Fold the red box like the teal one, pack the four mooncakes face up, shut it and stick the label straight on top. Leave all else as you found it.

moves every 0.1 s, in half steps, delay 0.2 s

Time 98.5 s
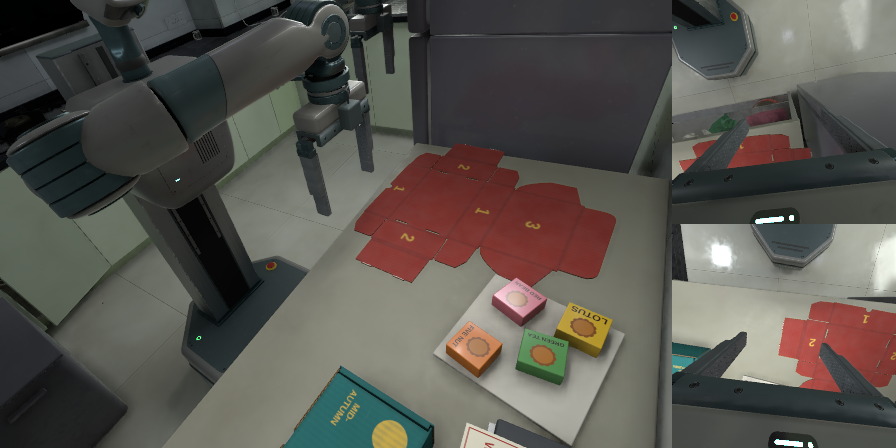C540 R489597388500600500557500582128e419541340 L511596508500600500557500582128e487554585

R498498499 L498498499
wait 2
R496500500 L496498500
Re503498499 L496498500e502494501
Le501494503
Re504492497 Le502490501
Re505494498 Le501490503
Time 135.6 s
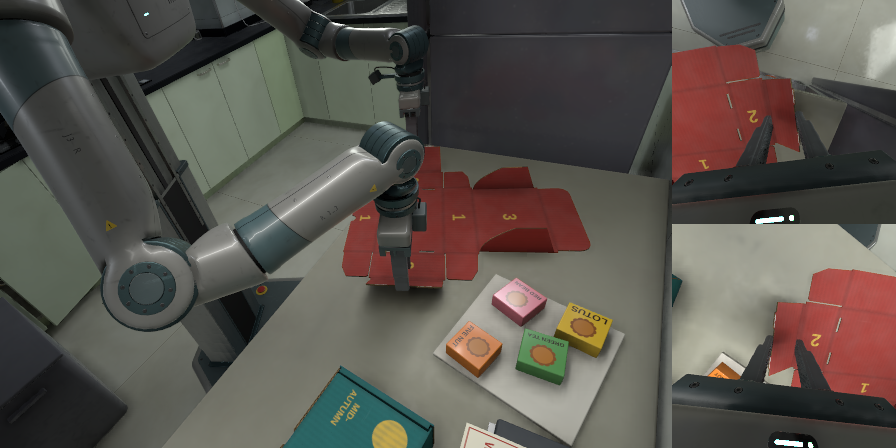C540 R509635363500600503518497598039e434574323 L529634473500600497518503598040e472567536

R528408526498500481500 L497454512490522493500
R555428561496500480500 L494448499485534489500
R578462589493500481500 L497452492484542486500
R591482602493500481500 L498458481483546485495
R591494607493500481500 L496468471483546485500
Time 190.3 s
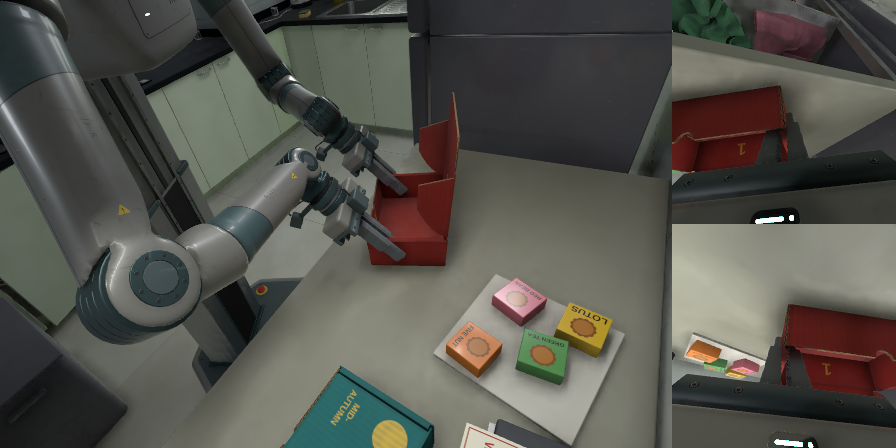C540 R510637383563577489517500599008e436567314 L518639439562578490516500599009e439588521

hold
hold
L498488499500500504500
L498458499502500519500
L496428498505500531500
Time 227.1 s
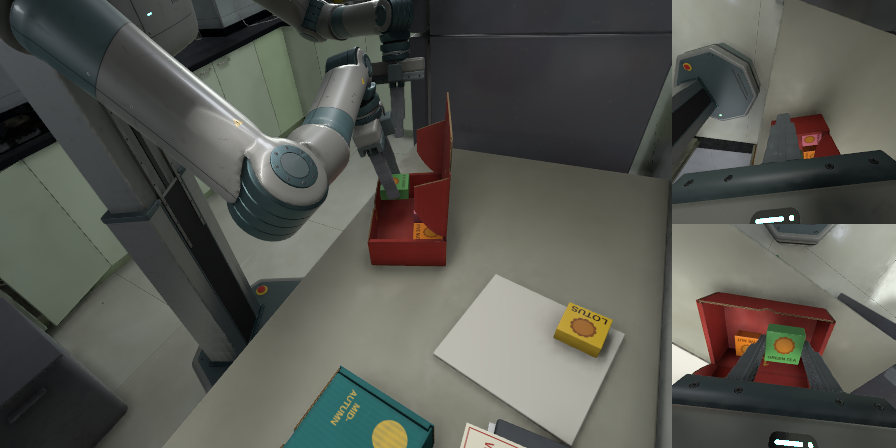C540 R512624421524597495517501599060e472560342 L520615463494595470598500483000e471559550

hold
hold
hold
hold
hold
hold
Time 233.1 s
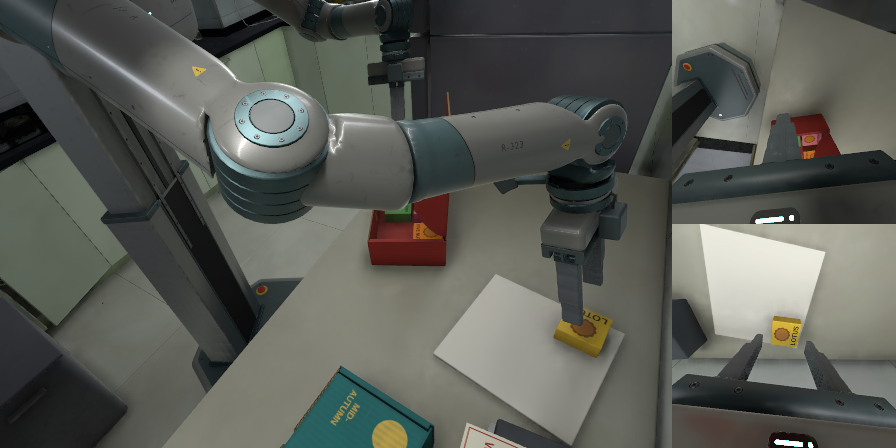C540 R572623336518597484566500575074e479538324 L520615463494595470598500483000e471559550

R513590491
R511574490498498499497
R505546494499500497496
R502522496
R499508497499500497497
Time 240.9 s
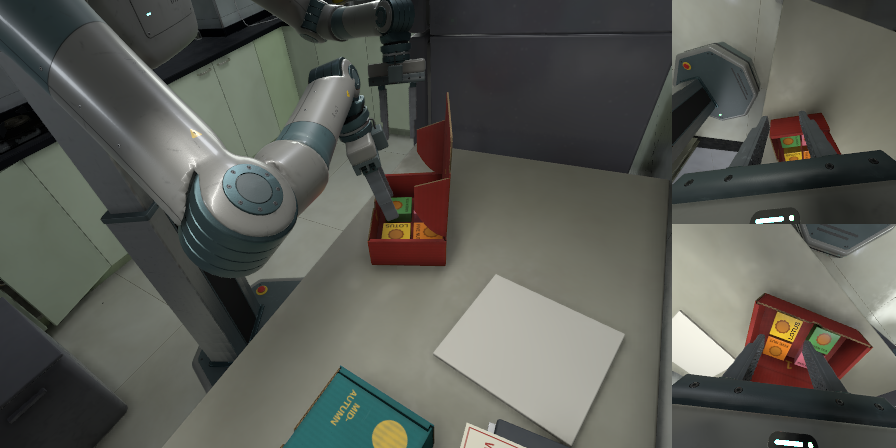C540 R508620401526596494496507600067e467553323 L520616462494595470598500483052e472560548

R521418512483454499497e558436512 L507518443
R525418514483454499500e555436515 L507516443
R527420513483454499497e552436516 L508516446
R529420514483454499500e550434515 L506516445
R529420514483456499497e547434513 L505518447
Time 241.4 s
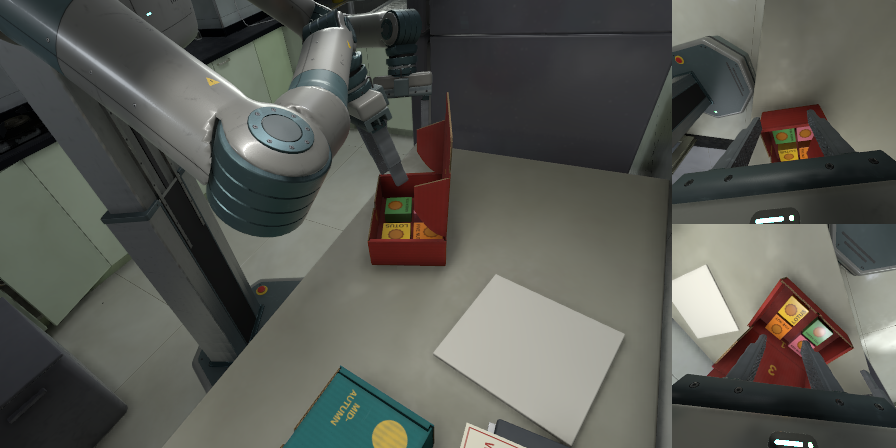C540 R511601403530595492462520590061e478541325 L522620449494595470598501482080e475563538

R528420515485456500500e544430514 L504530464501498498500
R528420515485454500496 L500542480
R530420516483454499500 L495550496
R533420515483454499497 L491544500
R541426512484454497500 L492528503
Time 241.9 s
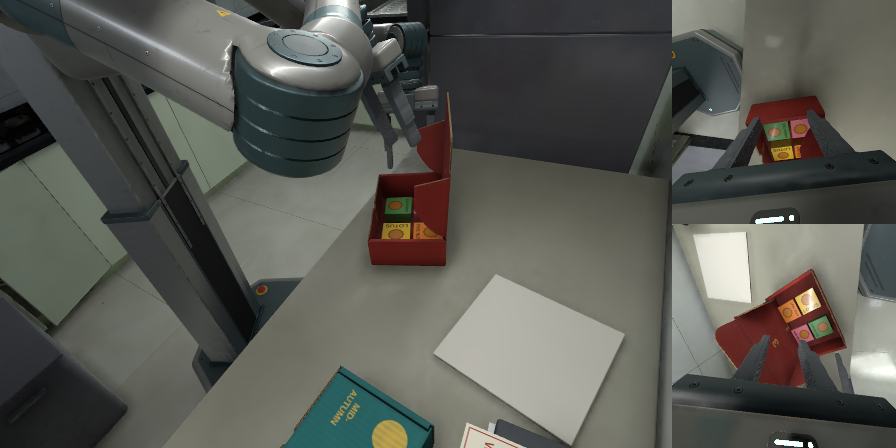C540 R518586406533594491436530571051e487527328 L523625440494595470599501483080e477566530

R549434508483454499497
R564452501485454500500
R573468494483454499497
R579486491486456498500
R578496488486458498500
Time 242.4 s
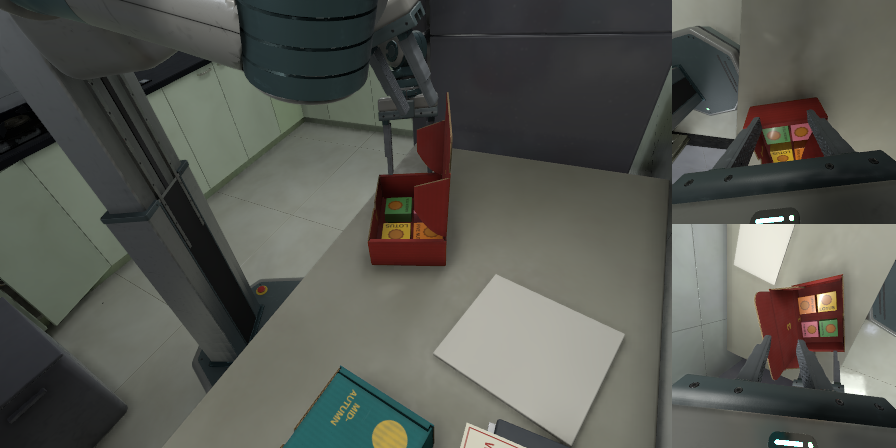C540 R525572408537593491419537545045e493513330 L523628440495595468599500483080e476566530

R558500490490470498500
hold
R510500498
hold
hold
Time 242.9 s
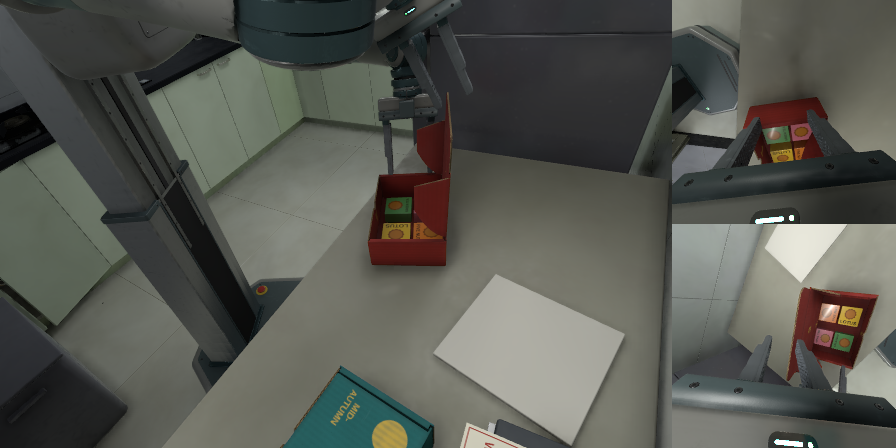C540 R540570406540592493410540516042e494508328 L523628440495594468599500483080e476567530

R500500500500498500500
hold
R500516500
R497544501
R496572500
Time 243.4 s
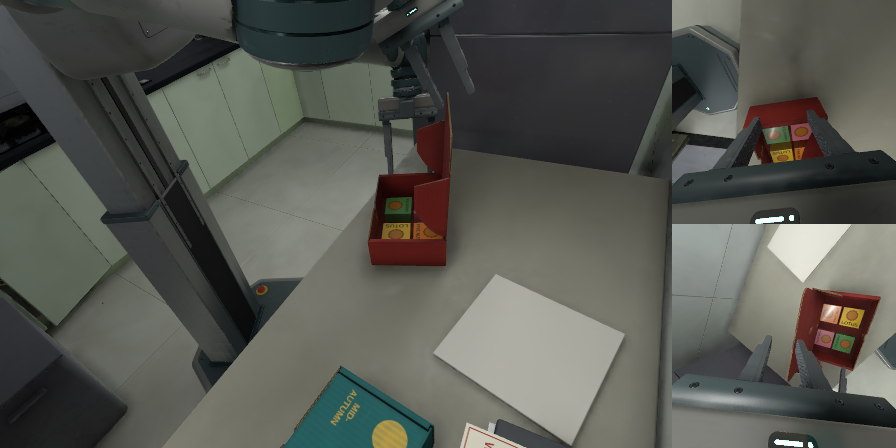C540 R540570406540591493410541515042e494508328 L523628440495594468599500483080e476567530

R496588500500502500500
R496576500e492540507
R496548500
R498520499
hold
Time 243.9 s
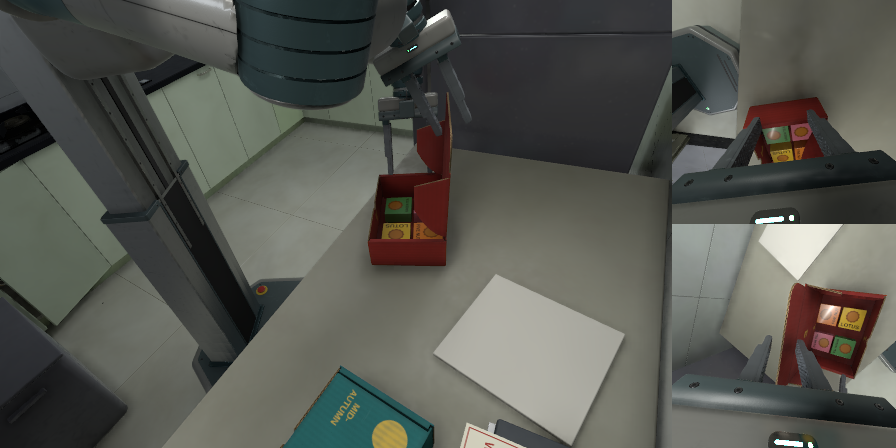C540 R540584406540591493410540516042e492515329 L523628440495594468599500483080e476567530

R500500500500500500460
R500500500500500500460
R500498500500500500470
hold
R516502499498500490500
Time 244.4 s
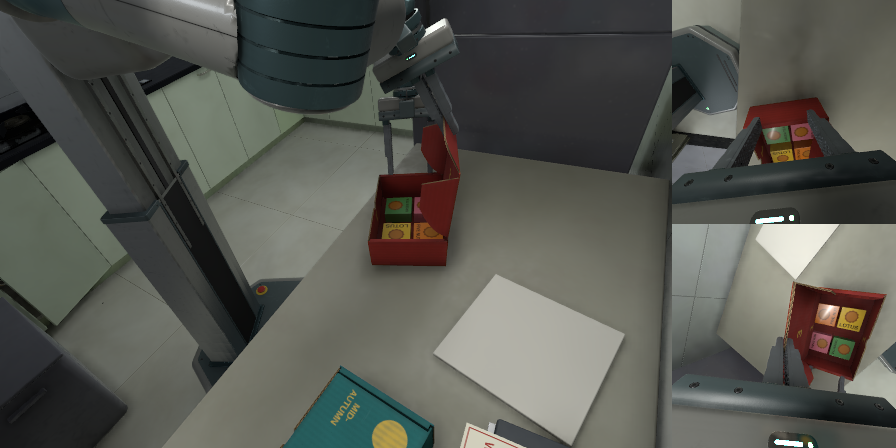C540 R539586406539592493410540516002e492516329 L523628440495594468599500483080e476567530

R538514494495500473500
R560528490493500459500
R571540489492500450500
R574552488491502449500
R569562488491502449500
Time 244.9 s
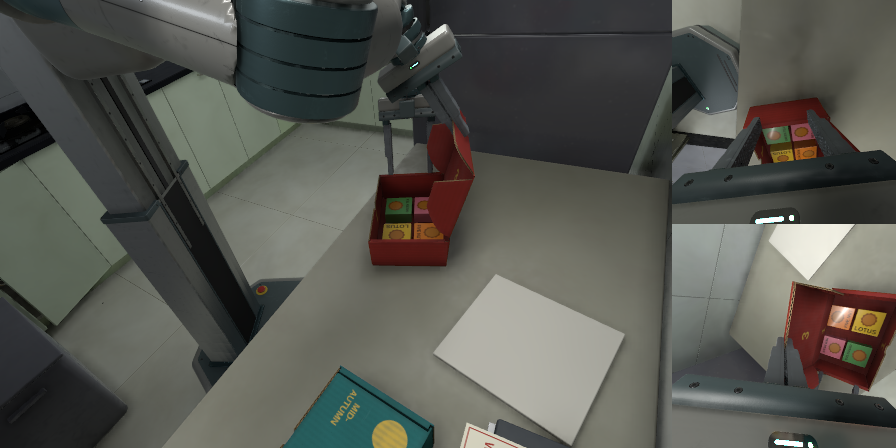C540 R545588405552585492416552514002e492518329 L523628440495594468599500484080e476567530

R565570488490502451500
R558576490492502452500e481576535
R543568493492502461500
R524546496
R496506503498500495500
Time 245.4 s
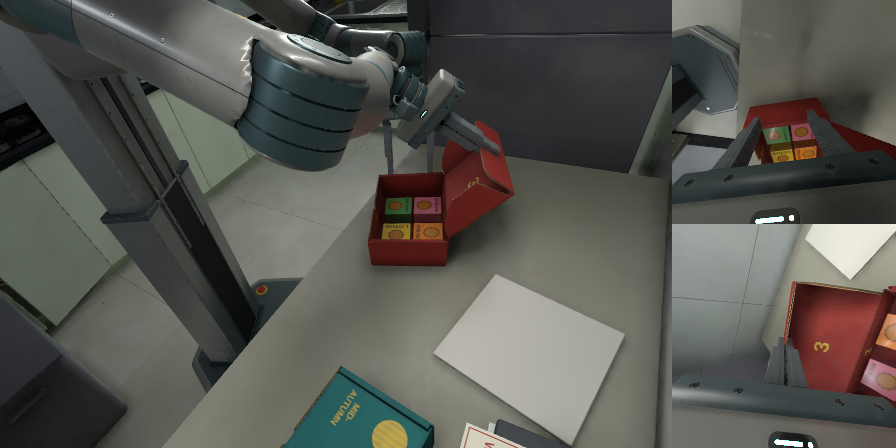C540 R559600402578561487440579511002e488531332 L523628440495594468599500483080e476567530

R464464507501500512500
R437436512502500523500
R420428516504502533500e516448479
R420438516504502533500e517452483
R424452515505500531500
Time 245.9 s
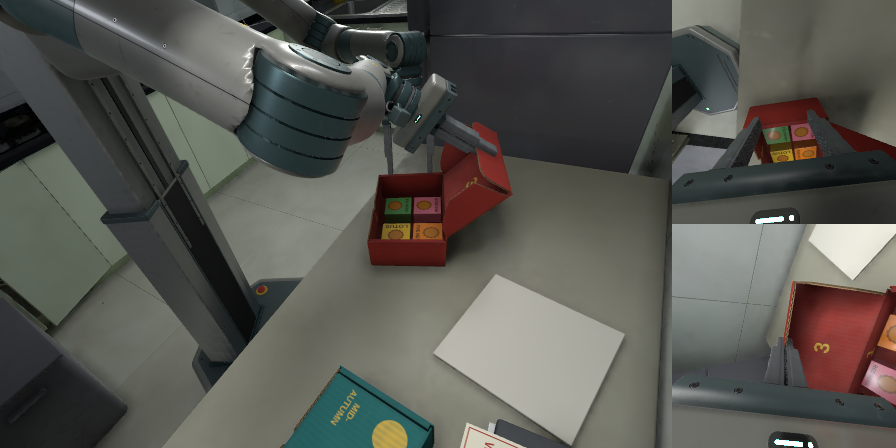C540 R555597403578561487440579510001e487533333 L523628440495594468599500483080e476567530

R435462512503500526522
R447466510503500521500
R449454509503500517527
R442430510503500517500
R464418505503500521515
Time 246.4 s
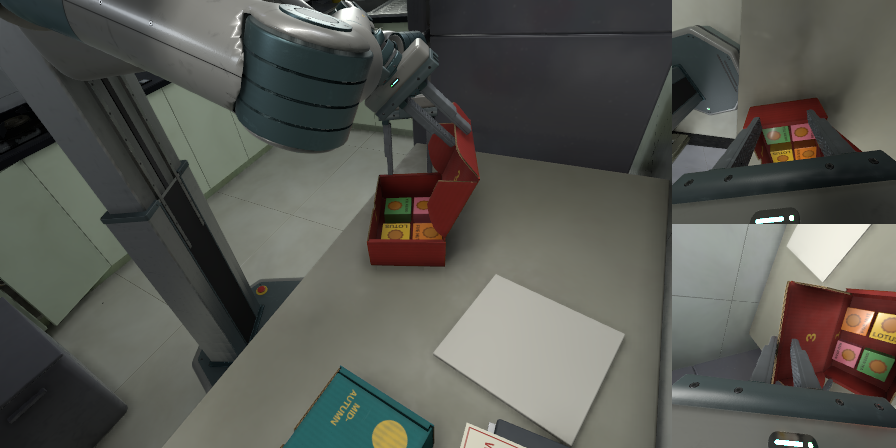C540 R543588405566574489427567513023e489525330 L523628440495594468599500483080e476567530

R517424497503500532500
R572450487506502540500
R608478482507502545500
R610514483509500546500
R597550486509500546500
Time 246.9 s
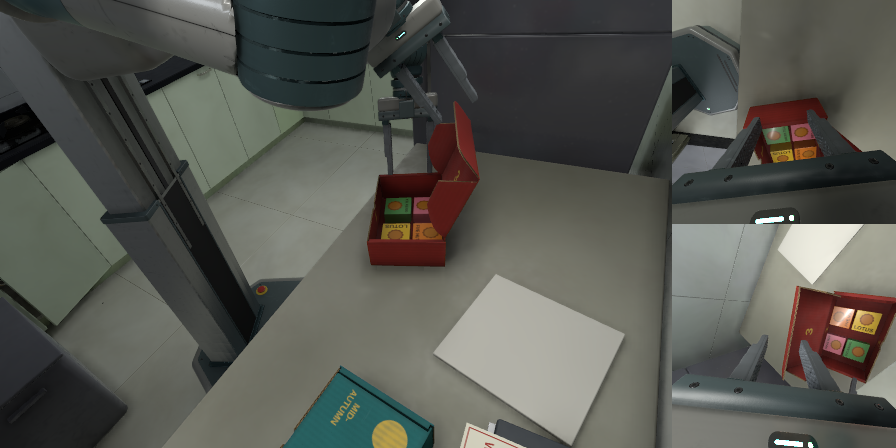C540 R543575405549587491414550514055e492515329 L523628440495594468599500483080e476567530

R569562488509500537500e517504539
R540548494e511508529
hold
hold
R498502499500500500500
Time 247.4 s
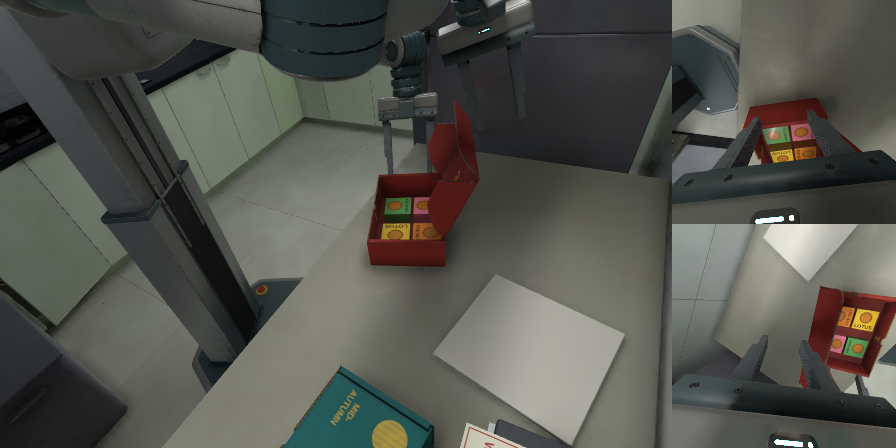C540 R559583403524597496404524517055e496512334 L523628440494594468599500483080e476567530

hold
hold
R455498506499500502500
R410496513500500504500
R376500519
R369506520502500505500
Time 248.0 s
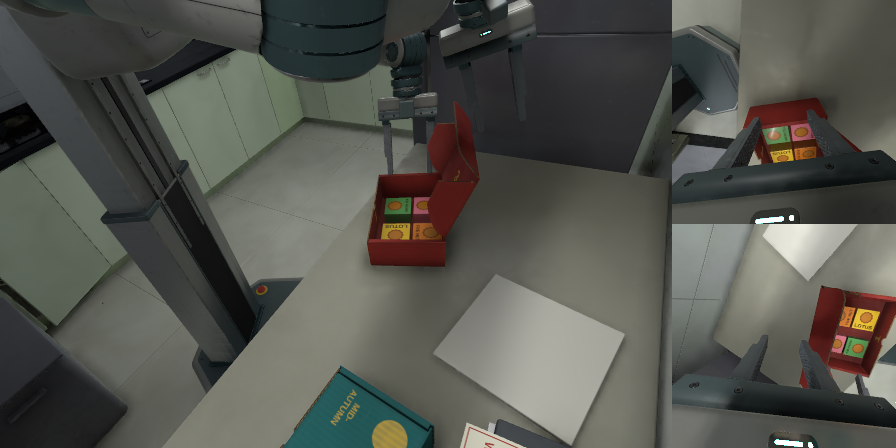C540 R559583403524597496404524517055e496513334 L523628440494594468599500483080e476567530

R373518520501500507500
R381530519501500507500
R388542518e486534493
R395554517500500504500
R406564516499500502500
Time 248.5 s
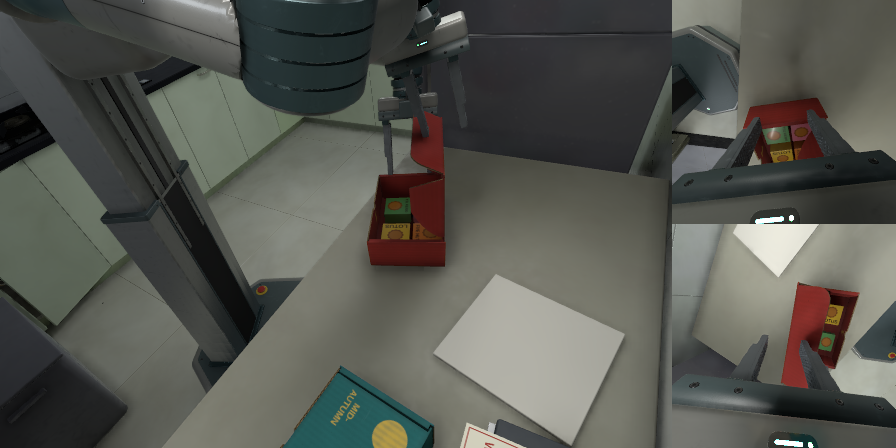C540 R533585407521598497404521517055e492517329 L523628440494594468599500483080e476567530

R421570514498500499500
R438576511500500496500
R450578508500500496500
R463580505
R474580503
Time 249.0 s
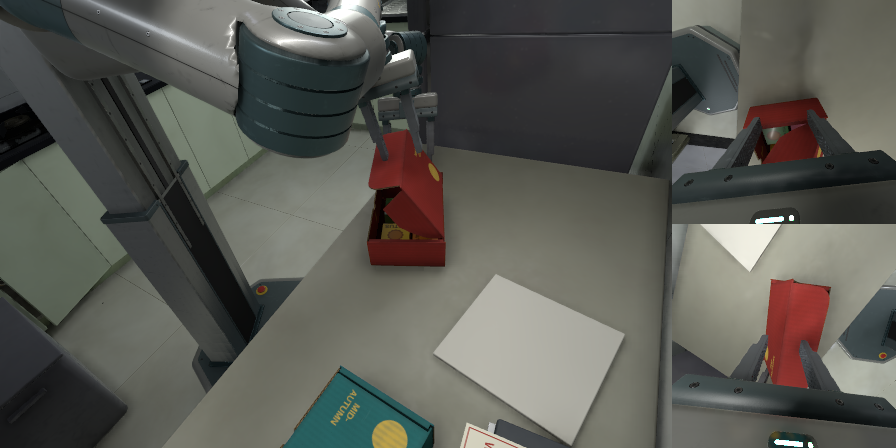C540 R515597410520598496404521517055e488527329 L523628440494594468599500483080e476567530

R486578502
R493574501
R497568501499500497500
R496562500
R493554501
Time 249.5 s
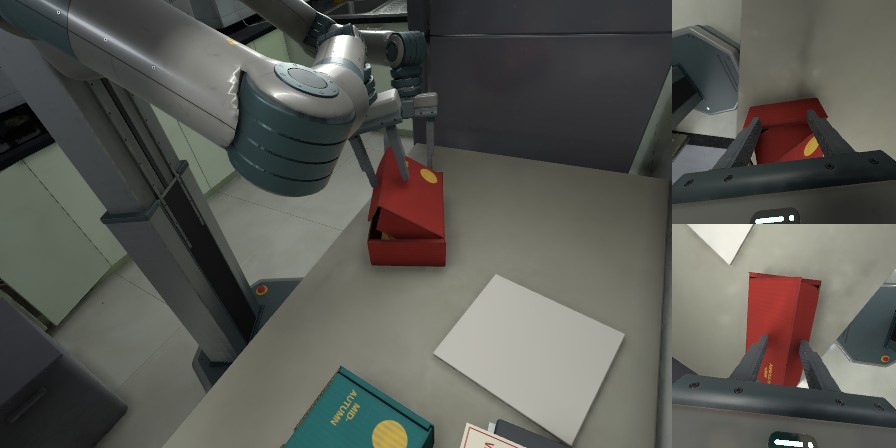C540 R509611411521598496404522517055e484537330 L523628440495594468599500483080e476567530

R488548501500500500500
R471534504501500507500e493514506
R455526507503500517500
R457528507503500521500
R475534506502500519500
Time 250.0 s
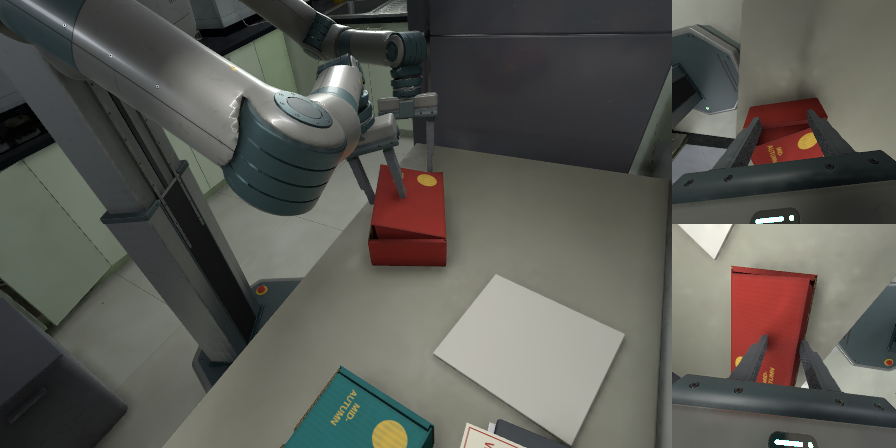C540 R507623412521598496404522517055e481543331 L523628440495594468599500484080e476567530

R500530500
R513518500501500507500
R514506498
R512504499502500501482
hold
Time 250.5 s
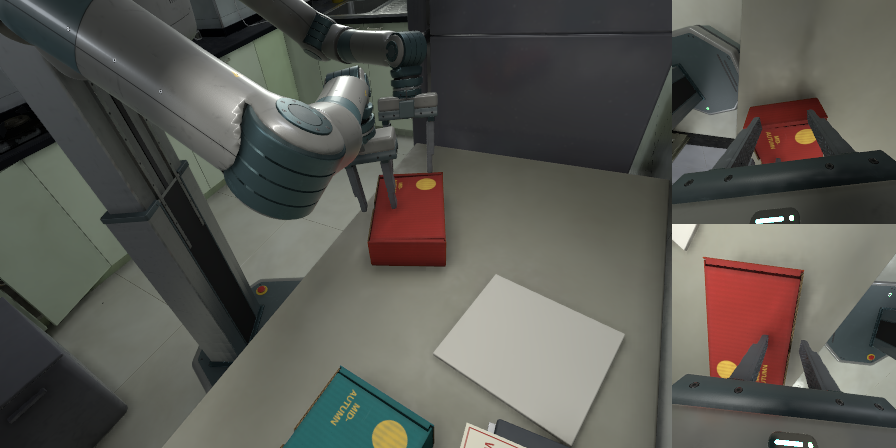C540 R502629412511599498402511517055e480544332 L523628440495594468599500484080e476567530

hold
R500506500500500500500
hold
hold
R500466500 L490486507
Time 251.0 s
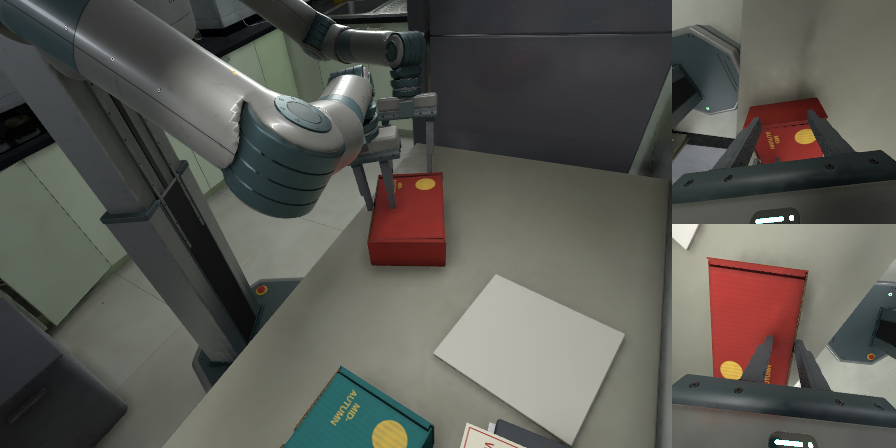C540 R503628412511599498402511517038e480544332 L523628440495594468599500484080e476567530

R497434492 L489454506
R501428456502502492500 L489448506
R499448411501504483500 L493454501
R498478373502504477500
R501490357503506475500e418466369 L497490496503502499480
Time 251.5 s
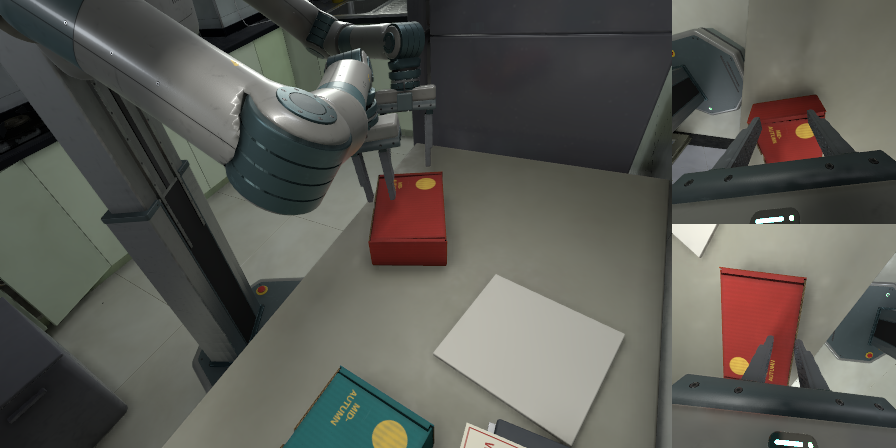C540 R504621411511599498402511517037e481540330 L522623441495595469599500484080e477566531

R502496355504506473497e407462373 L505492489507500499500
R505496357504506473500 L514488480512500497468
R504496359504504473500 L519484474518500495500
R505496357501504474500 L521480470519500493480
R503496356501504474500 L523478469521500492500
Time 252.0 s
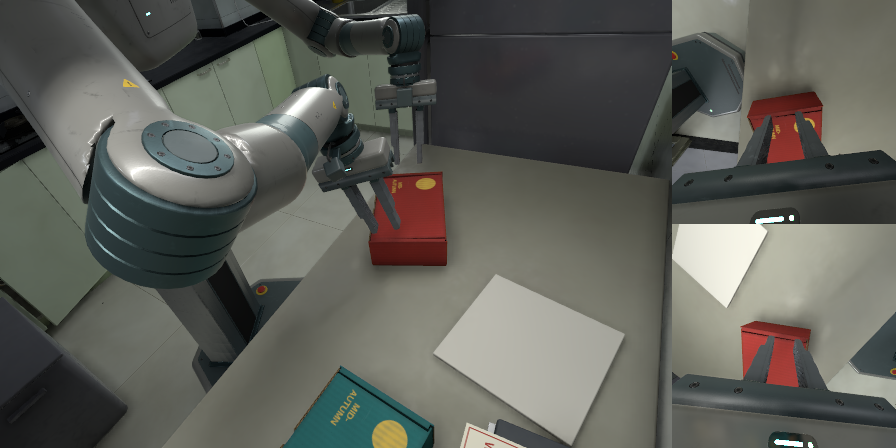C540 R504618381530595500407529522034e465534304 L522620439496596474599500483040e479564529

R503496356502506472497 L521478470521500492480
R504494359504506473500 L521478470521500492500
R504494359504506473500 L520480472519500493500
R504494359502504472500e393442441 L516486481513500495500
R504494359502504472497 L509492491508500497500
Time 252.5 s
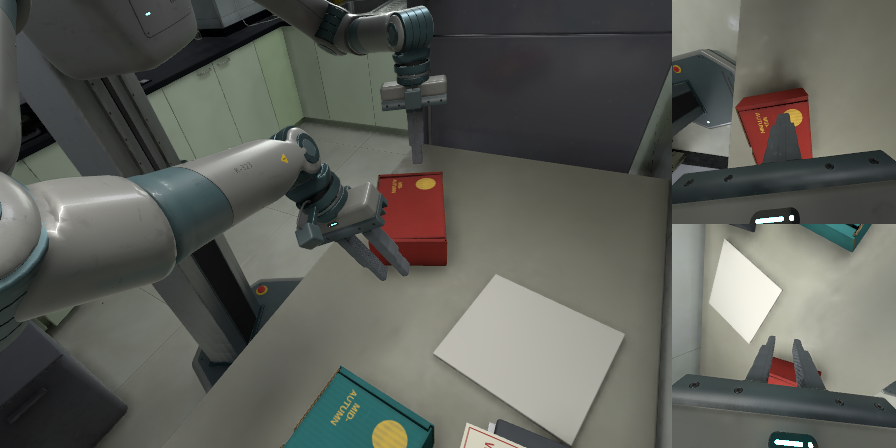C540 R506618352547588500415545526031e440525285 L527616432500599488598497483000e487561517

R503494360502504472500
R502494359504506473500
R502492359504506473500
R502494358503506475500
R504494359501504474500
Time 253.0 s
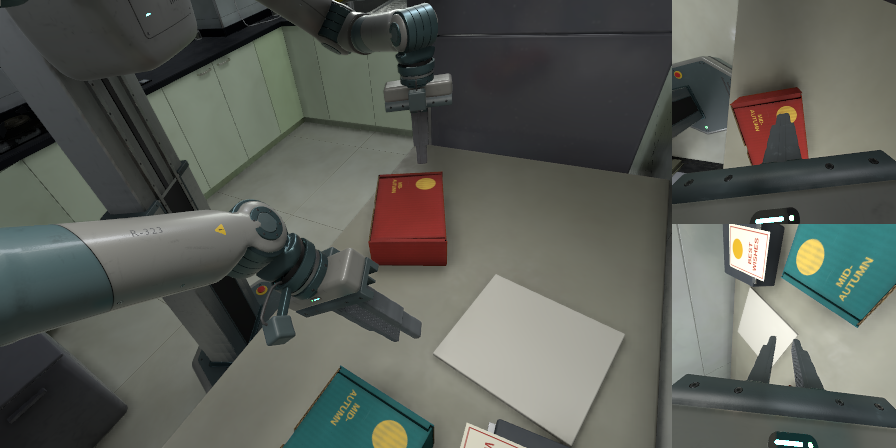C540 R507617323563578500426560530028e419514275 L529615430502600493598497483000e490559511

R506496359500504476496
R517508373
R527518391500502491500
R527518429
R515510463
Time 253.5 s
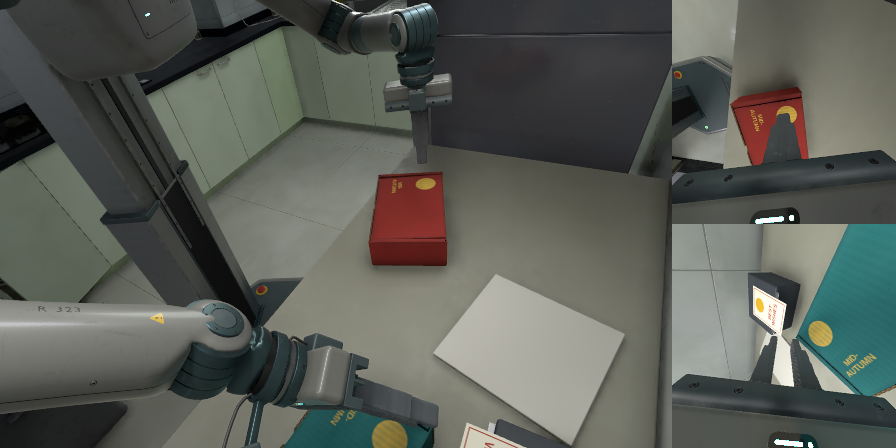C540 R508617297574568499436570533024e407509272 L529615430502600493598497483000e490559511

hold
L496498503
hold
hold
hold
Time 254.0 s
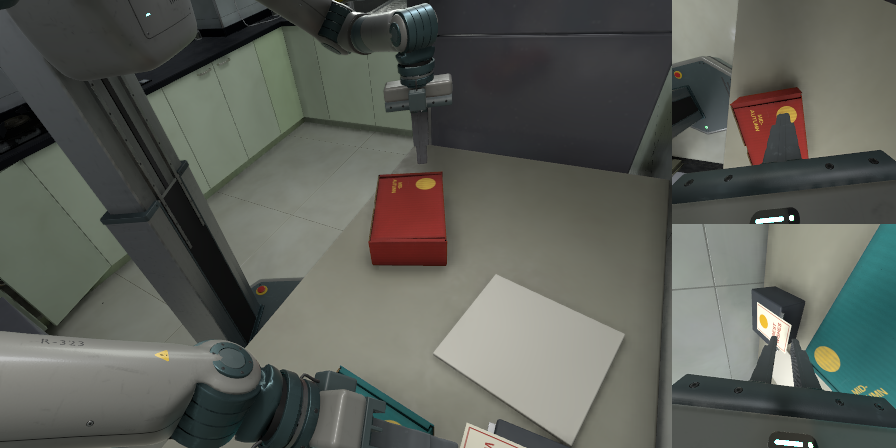C540 R512619288575567499437571533024e407510272 L529615430502600493598497483000e490559511

hold
R500498504 L501498503
L500498504
hold
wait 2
R520516500
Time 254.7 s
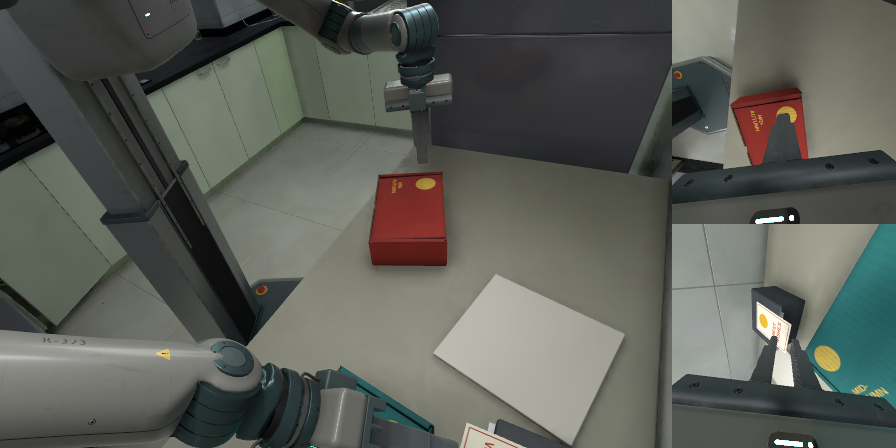C540 R512620288575567499437571533024e407511272 L529615430502600493598497483000e490559511

R540534499
R549542499e547548518
R543534498e542538515
R527516499500500500500e529520509
R513500500500500500497
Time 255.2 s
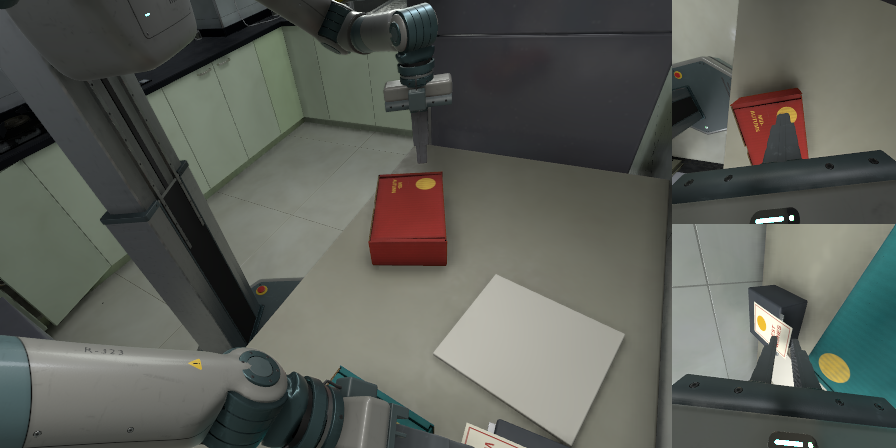C540 R518625288575567499437571533024e411515274 L529615431502600493598497483000e490559512

R507484499500500500497
R508470497500500500495
R511462496
R517460492
R513472495
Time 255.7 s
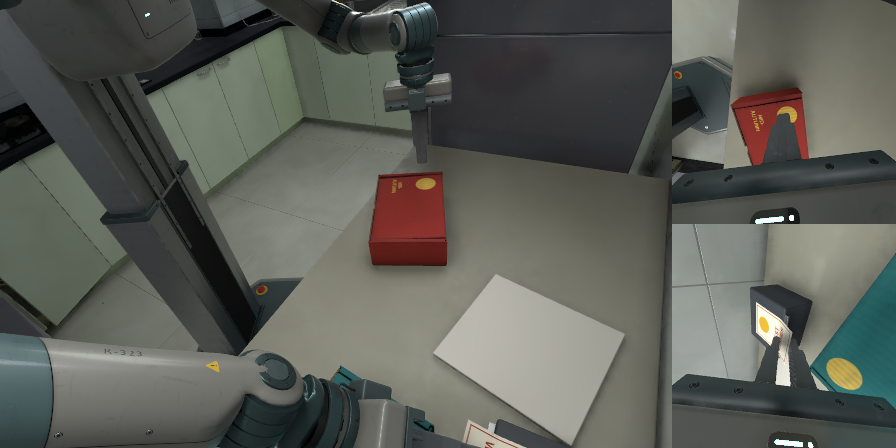C540 R520625287574567499437570533016e414516275 L529614431502600493598497483000e490559511

hold
hold
hold
R497496501
R497496501498500499484
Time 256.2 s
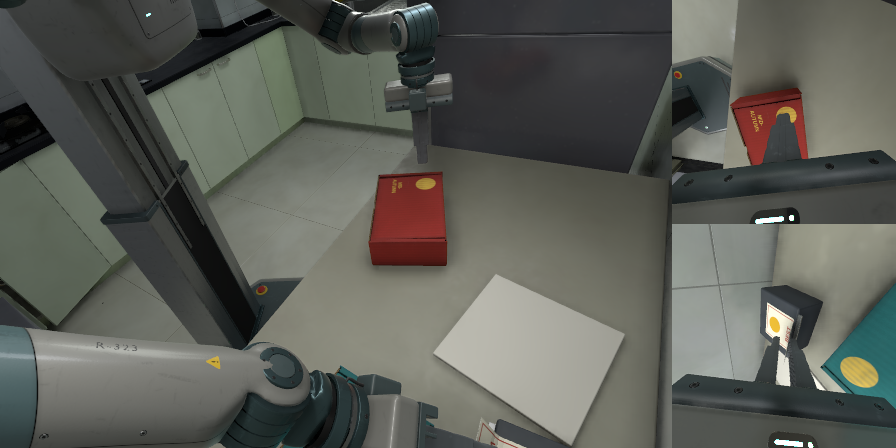C540 R523620286574567499437570533016e415513274 L529615431502600493598497483000e490559511

hold
hold
R509494495499500497500
hold
hold
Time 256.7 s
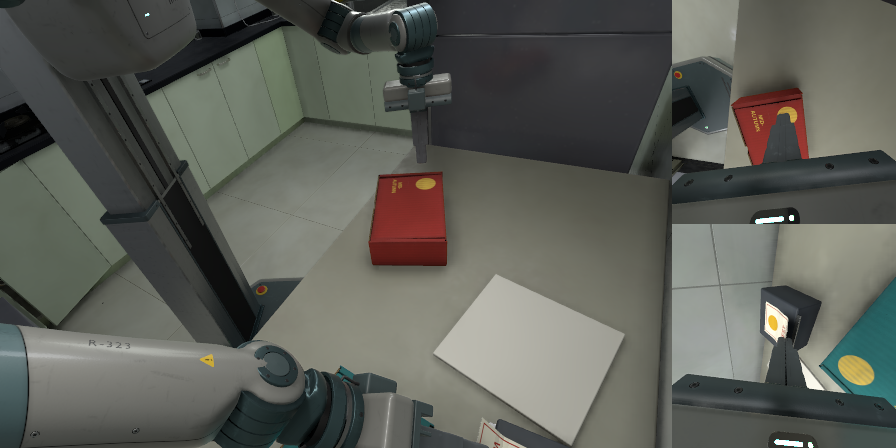C540 R522619286574567499437570533000e414512274 L529614431502600493598497483000e490559511

R496496503
hold
hold
hold
R496498503
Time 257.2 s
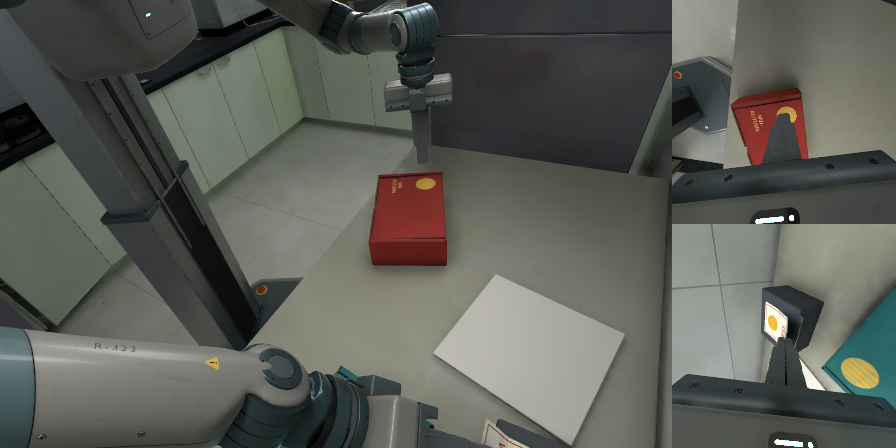C540 R523620286575566500437571533000e415513274 L529615431502600493598497483000e490559512

hold
hold
hold
hold
R505478498
R514456493
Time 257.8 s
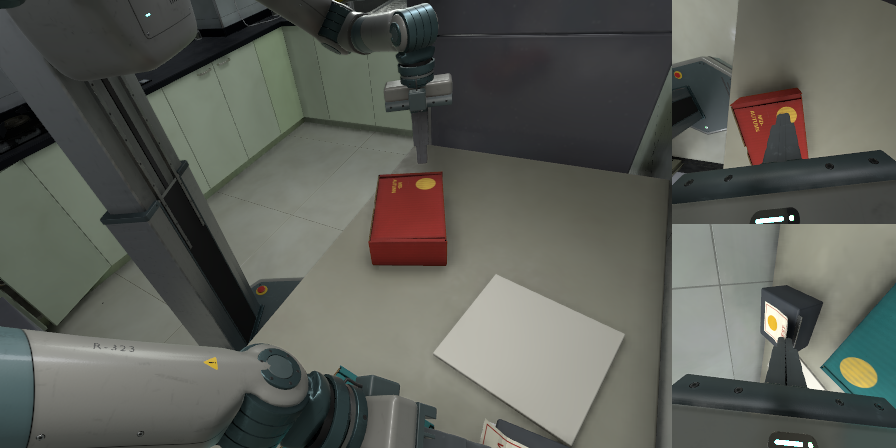C540 R523620286575567500437571533000e414513274 L529615431502600493598497483000e490559512

R520430490
R520418496
R510420522499498497500
R499432559499494493500
R489458594497492492500
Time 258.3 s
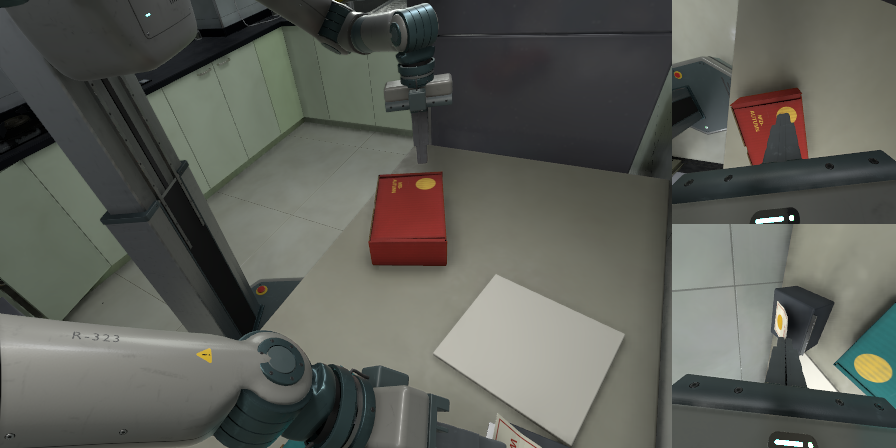C540 R526611284575567499437571533000e414507272 L529615431502600493598497483000e490559512

R484482619496490489500
R483498631496490489500e519526507
R483506636496490489500
R484506638498490490500
R482506637498490490500
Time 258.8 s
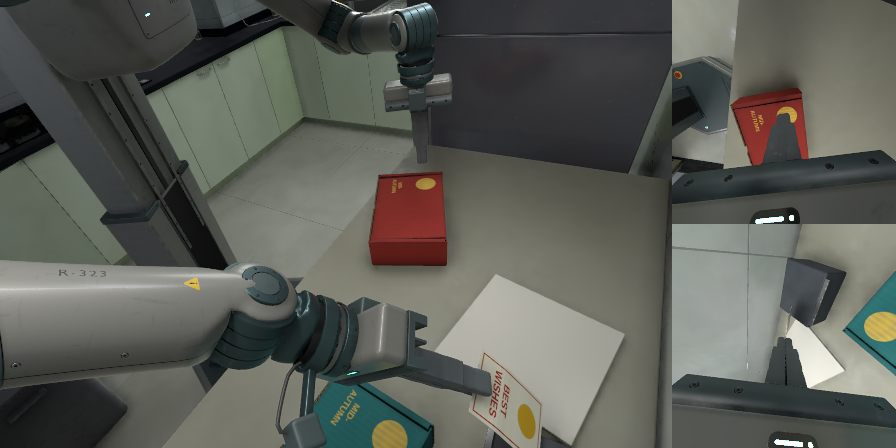C540 R524604301578563502439574528000e413506272 L529615431502600493598497483000e490559512

R480506637498490490500
R480506637497490488500
R480506637496490489500e546562528 L497498501
R482506637498490490500e552568535
R482506637498490490500e555568539
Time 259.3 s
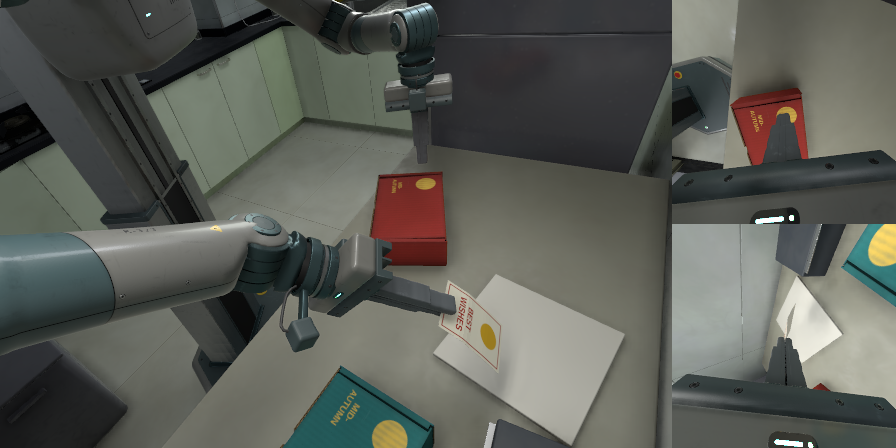C540 R521605329582557506443579523000e420515275 L529615431502600493598497483000e490559511

R482508637498490490500e555574543
R480508637496490489500e554578550
R481506635496490489500e553580556
R481508635496490489500e551582561
R483508636498490490500e550584568
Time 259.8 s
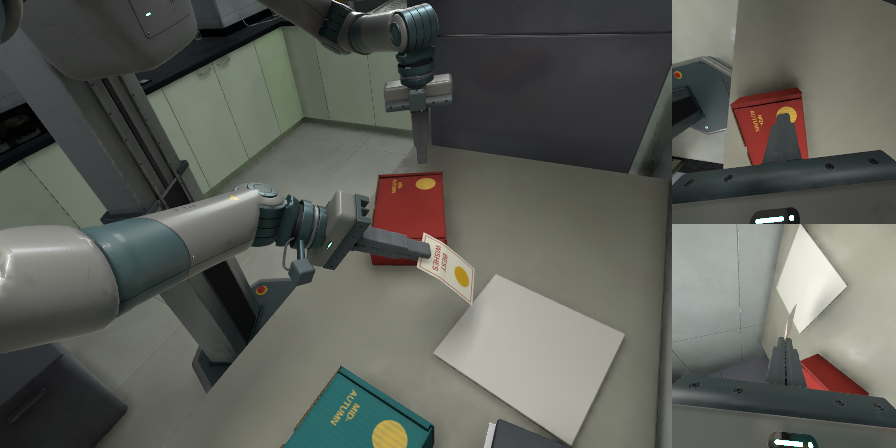C540 R518607356585552511447583517000e430529283 L529615431502600493598497483000e490559511

R482506637498490490500e549586576
R480506637496490489500e546584581
R480506637496490489500e543582587
R480508637496490489500e541580592
R480508637498490490500e538578597
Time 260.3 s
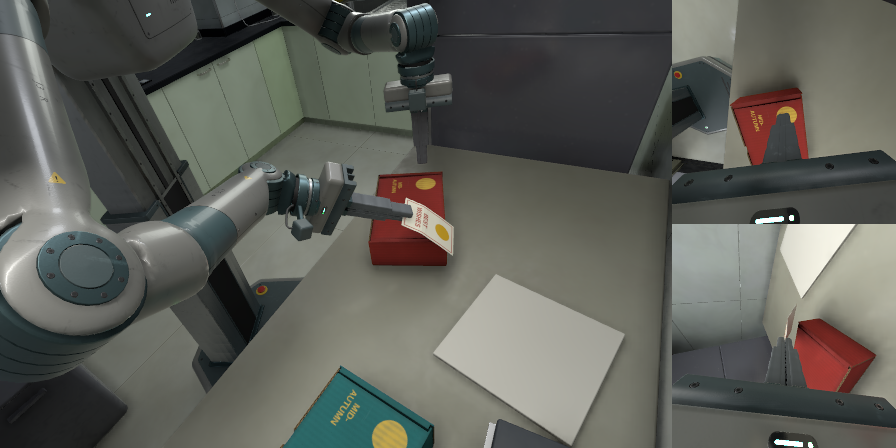C540 R515609383588546515452587512000e440546296 L529615430502600493598497483000e490559511

R482508628498492490500e533570595
R487504593
R493500552
R496500518498498499500
hold
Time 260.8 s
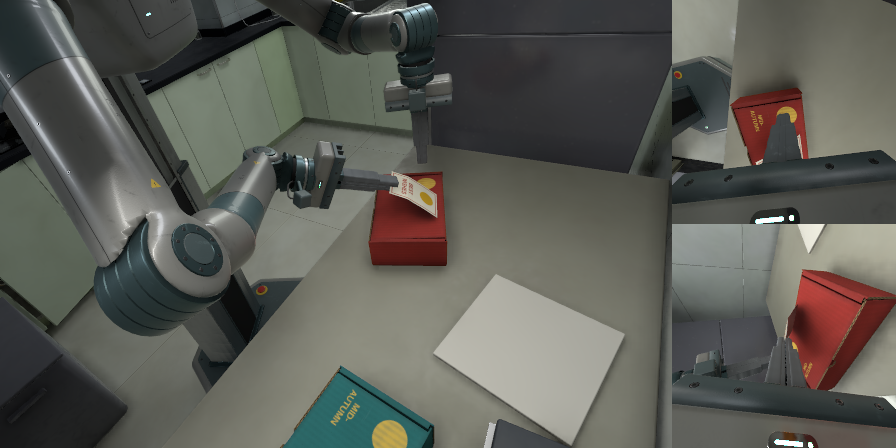C540 R512611407589540519458590508000e447561314 L529615431502600493598497483000e490559511

R497498501
hold
R495506502
R491524500
R485540500 L497500488
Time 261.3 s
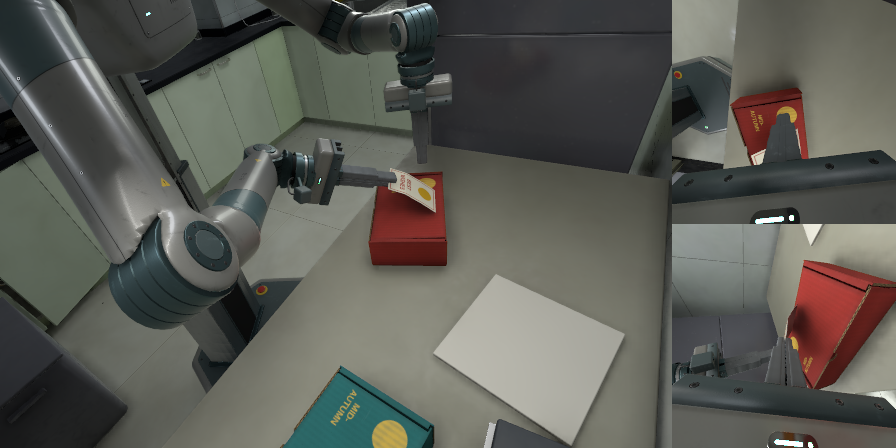C540 R511611411589540520458591506000e448562316 L529615431502600493598497483000e490559511

R479546501 L495504463
R479546503 L494508438500498500500
R480542504 L494510422
R486536502e495512511 L493514420
R491530500 L493516420
